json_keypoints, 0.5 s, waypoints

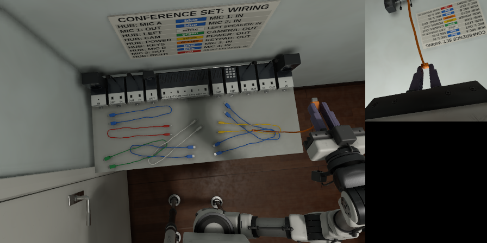R 608 -203 734, 88 12 -47, -13 99 0, 16. Base. Camera 489 109 1319, 13 1 -99, 4 -100 0
{"arm": {"points": [502.8, -216.9, 789.9, 610.2, -220.8, 733.5, 605.5, -185.3, 733.6]}, "base": [0.0, 0.0, 0.000]}

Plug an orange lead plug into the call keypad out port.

{"arm": {"points": [548.4, -24.3, 771.4, 652.3, -17.6, 711.0, 649.9, 2.2, 712.4]}, "base": [-0.2, -0.1, 0.000]}
